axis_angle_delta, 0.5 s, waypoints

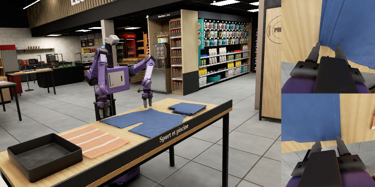R 373 -348 844, 0 0 -100, 0 -100 0, 53. L 490 44 850, 0 0 -100, 0 -100 0, 53. Base. Camera 1815 -1330 1361, -70 68 -20, 71 70 -7

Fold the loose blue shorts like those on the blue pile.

right position: -0.2 -0.1 -2.5; rotation: 0.11 -0.70 0.70 0.7
left position: -0.2 -0.7 -3.3; rotation: 0.71 0.68 -0.16 0.1
base: 0.0 0.0 0.0
